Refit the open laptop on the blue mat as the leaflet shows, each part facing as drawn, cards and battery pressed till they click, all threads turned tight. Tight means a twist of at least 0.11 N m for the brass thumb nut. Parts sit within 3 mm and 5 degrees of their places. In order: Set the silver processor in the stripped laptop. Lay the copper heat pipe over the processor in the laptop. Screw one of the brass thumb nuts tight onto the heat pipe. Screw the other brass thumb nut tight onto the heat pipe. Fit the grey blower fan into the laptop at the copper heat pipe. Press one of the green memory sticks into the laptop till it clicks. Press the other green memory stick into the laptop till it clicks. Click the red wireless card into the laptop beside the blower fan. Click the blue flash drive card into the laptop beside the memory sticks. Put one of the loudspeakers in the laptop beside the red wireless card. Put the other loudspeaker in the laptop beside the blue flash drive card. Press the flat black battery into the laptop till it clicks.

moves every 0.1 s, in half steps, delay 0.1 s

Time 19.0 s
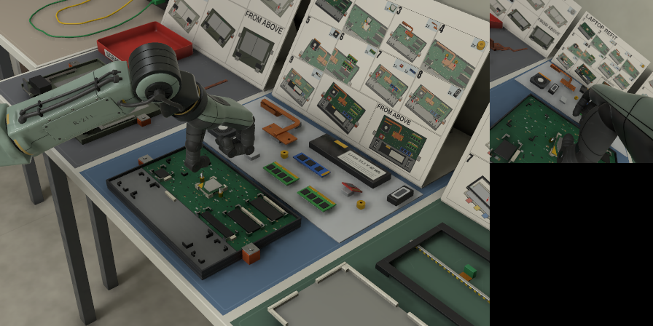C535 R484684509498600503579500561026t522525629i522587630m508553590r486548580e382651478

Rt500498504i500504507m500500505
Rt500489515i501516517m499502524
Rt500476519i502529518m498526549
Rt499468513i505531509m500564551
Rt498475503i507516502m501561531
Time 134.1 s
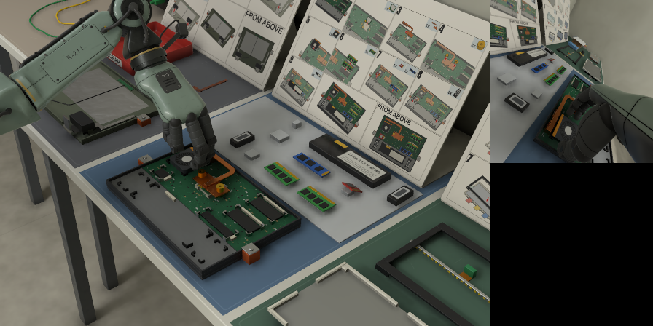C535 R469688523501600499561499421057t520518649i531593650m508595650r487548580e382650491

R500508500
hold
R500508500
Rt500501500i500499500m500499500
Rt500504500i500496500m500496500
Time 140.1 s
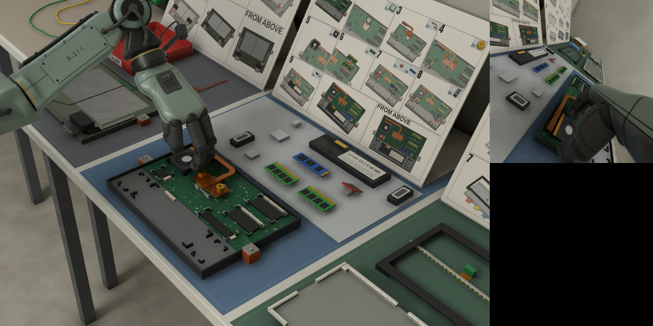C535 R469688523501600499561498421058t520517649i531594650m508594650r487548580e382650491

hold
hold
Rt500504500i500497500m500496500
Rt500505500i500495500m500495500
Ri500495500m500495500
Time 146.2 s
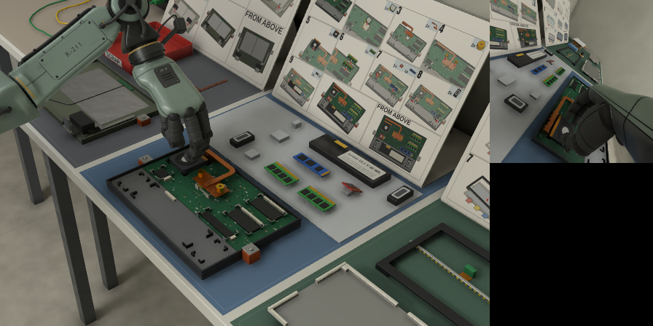C535 R469685523501600499561499421031t520531649i531582650m508582650r487548580e382650491

R502498500500502500500t500490500i500509500m500509500
R500498500
R500498500
R500498500
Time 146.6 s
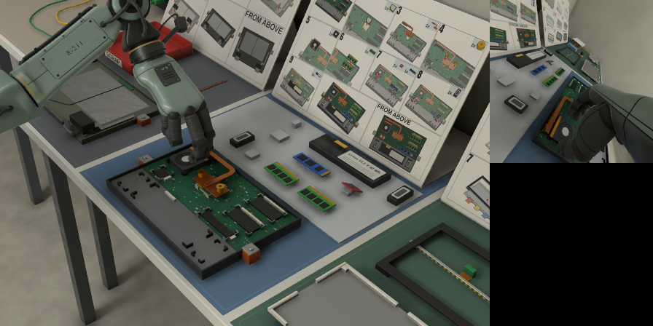C535 R469684523501600499560499420055t520519649i531593650m508594650r487548580e383649492

R500498500
R500498500
R500498502
R500498502
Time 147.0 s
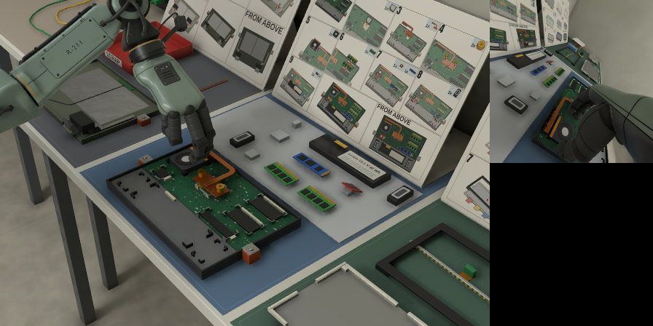C535 R469684523501600499561499420057t520518649i531594650m508594650r487548580e383649492

R500498500
R502498500
hold
R500500500
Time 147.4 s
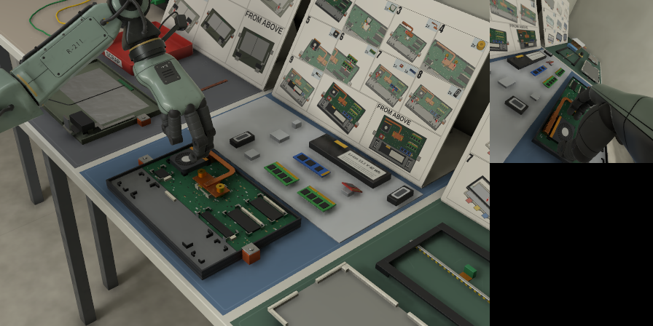C535 R469684524501600499561499420057t520518649i531594650m508594650r487548580e383649492

hold
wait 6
R500514498500502500500
R501528496
R501526496
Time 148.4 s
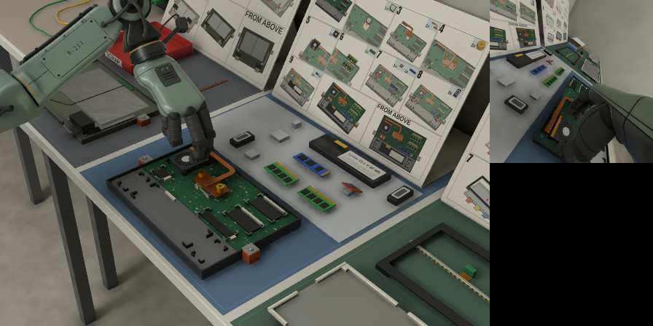C535 R469686523501600499560499420057t520518649i531594650m508594650r487548580e383649492

R500516500
R498510500
R498508500
hold
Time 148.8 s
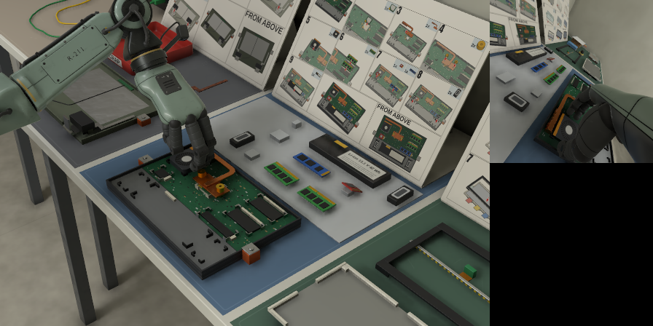C535 R469688523501600498560498420057t520518649i531594650m508594650r487548580e383650491

R500508500
Rt500505500i500497500m500497500
Rt500507500i500495500m500495500
Ri500495500
Rt500504500i500495500
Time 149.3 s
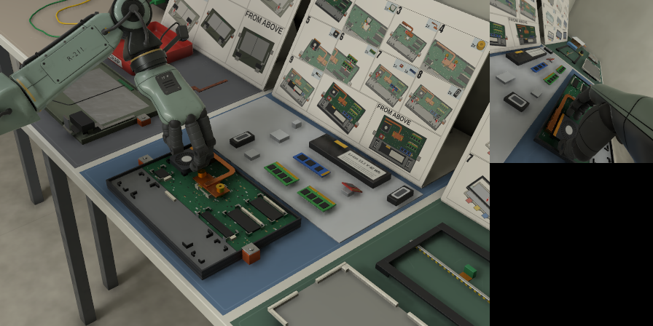C535 R469689523502600498560497420050t520523649i531591650m508594650r487548580e382650491

Rt500503500i500495500m500495500
Rt500498500i500495500
Ri500495500
Ri500495500m500495500
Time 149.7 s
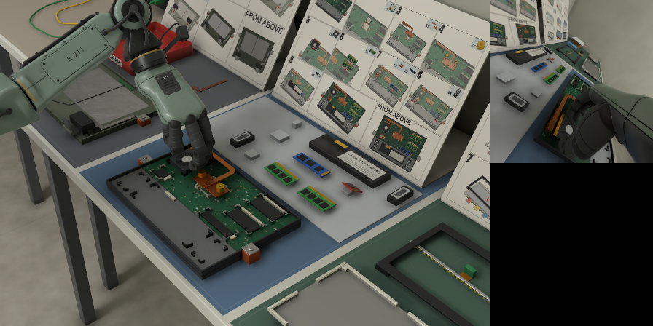C535 R469689523502600498560497420045t519523649i531586650m508589650r487548580e382650491

Ri500495500m500501500
Ri500494500m500501500
Ri500493500
hold
Ri500491499
Ri499490499
hold
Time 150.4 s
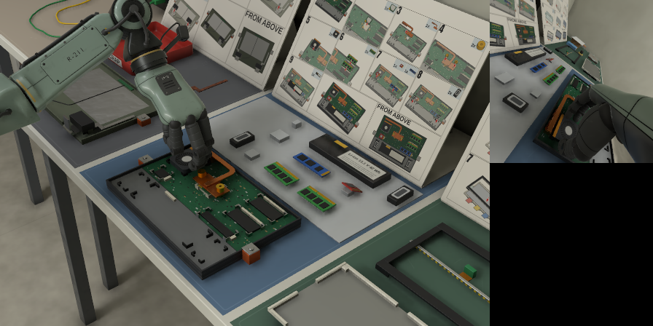C535 R469688522502600498559497419045t519522649i532583651m508589650r487548580e382650491

Ri499489499
Ri499489498
Ri499488498
Rt500502500i499493498
Rt500506500i499492498m500498500r500500499
Rt501509499i499490497m500496499r500500497
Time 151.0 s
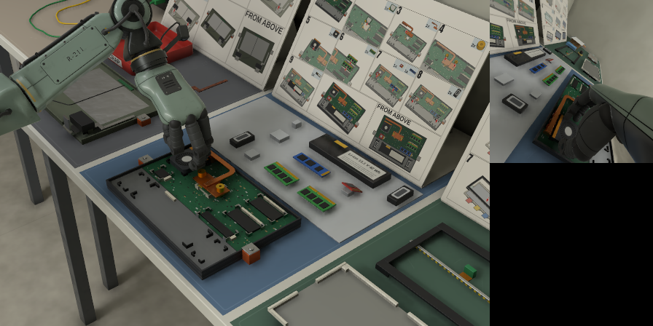C535 R469688522502600498559497419042t519523649i531579651m508589650r487548580e382650491

Rt501510498i499489497m500495499r500500496
Rr500500496
Rr500500496
Rr500500497
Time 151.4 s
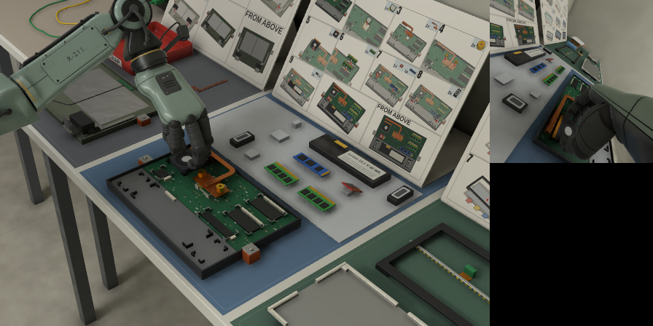C535 R469688522502600498559498419034t520529648i532580651m508585649r487548575e382650491

Rr500501497
Rr500501497
Rt500503500i499491498m500501500r500500498
Rt500498501i499500499m500504501r500499503
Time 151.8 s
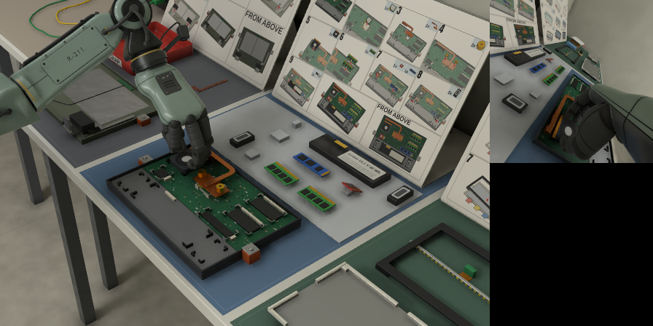C535 R469688522502600498559497419034t520529648i532580651m508585649r487549571e382650491

Rt500492501i500511499m500508501r500499507
Rt500489501i500512499m500508501r500499507
Rt500486501i499514499r500500505
Rt500486501i499509499
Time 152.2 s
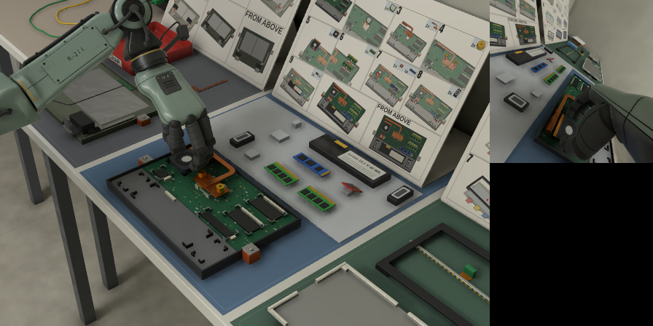C535 R469689523501600499560498420049t520523648i531590650m508592650r487548578e383650491

Rt500496500i500503500m500502500
Ri500499500m500502500
R498504500m500503500
R498496500i500499500
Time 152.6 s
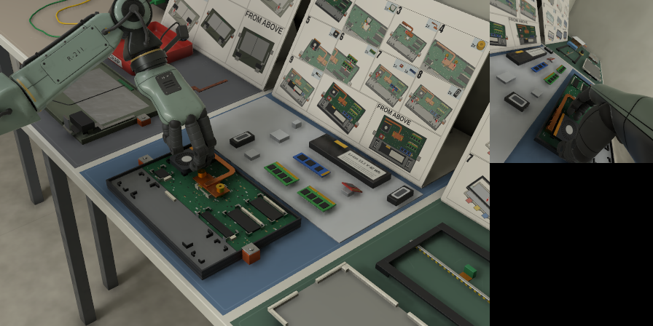C535 R469689523501600499560498420057t520517648i531594650m509593649r487548579e382650491

R500488498
R500482498t500501500
R500480500m500499500
R500482500
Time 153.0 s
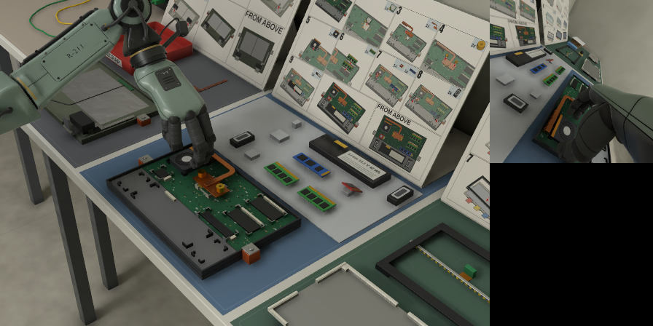C535 R469686523501600499560499420059t520517649i531594650m508595650r487548579e383650491

R500486500
hold
hold
hold
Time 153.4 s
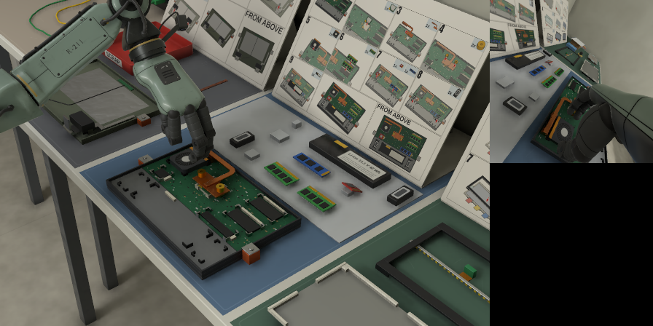C535 R469683523501600499560499420058t520517649i531594650m508594650r487548579e383649492

hold
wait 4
R502514500500498500500
R502528500
R500528500500498500500
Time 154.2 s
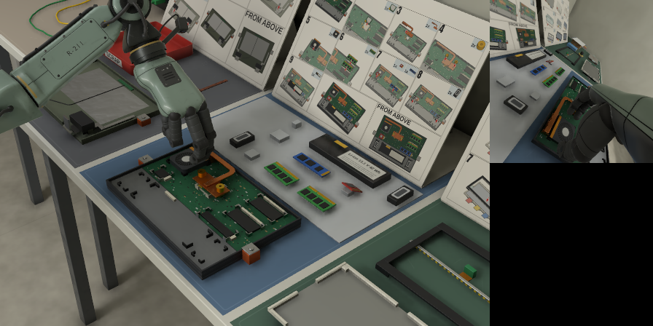C535 R469686523501600499560499420058t520517649i531594650m508594650r487548579e383649492

R500518500
R498510500
R498508500
R500508500500500502500
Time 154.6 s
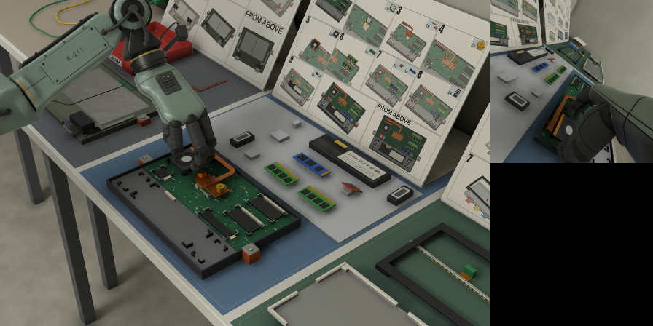C535 R469689523501600498561498421058t520517649i531594650m509594649r487548579e382650491

R500508500
Rt500503500i500497500m500497500
Rt500505500i500495500m500496500
Ri500495500
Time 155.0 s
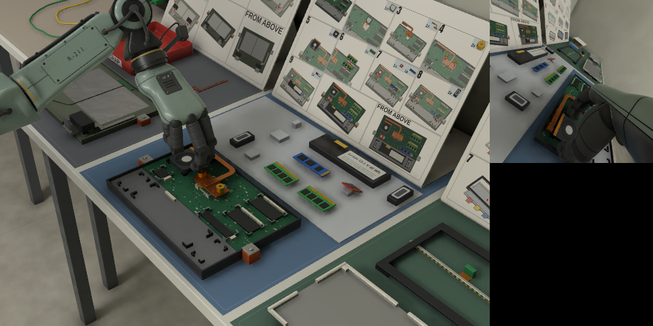C535 R469689523501600498561498421057t520518649i531593650m508594649r487548579e383650491

Rt500505500i500495500m500496500
Ri500495500m500496500
Rt500504500i500501500m500496500
Rt500505500i500501500m500496500
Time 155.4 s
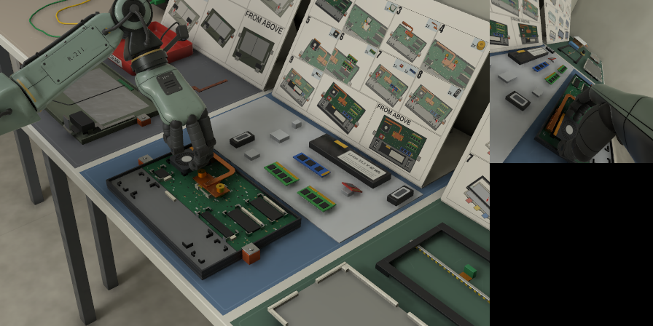C535 R469689523500600499561499421050t519520649i531588650m508589649r487548579e383650491

Rm500501500
Rt500506500
Rt500506500
Rt500506500
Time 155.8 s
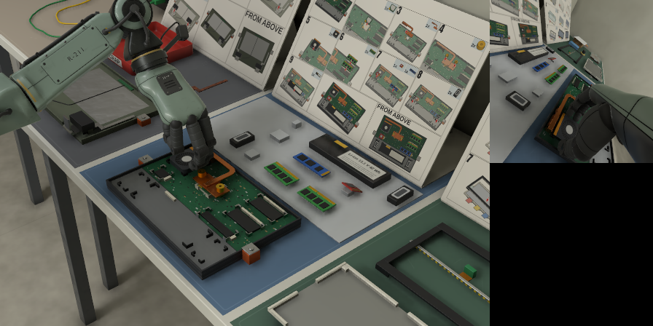C535 R469689523500600499561499421048t519522649i531589650m509590649r487548579e383650491

Rt500501500i500499500
Rt500505499i500497500m500499500r500500499
Rt501507499m500498500r500500497
Rr500500496
Rr500500496
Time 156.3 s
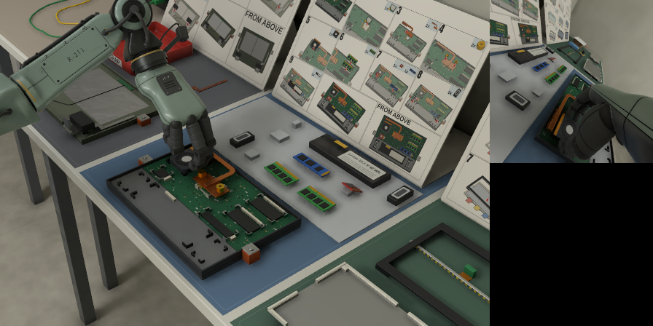C535 R469689523501600498561498421045t519524649i531589650m509589649r487548577e382650491

hold
Rr500501498
hold
R500500500r500501498
R500492500
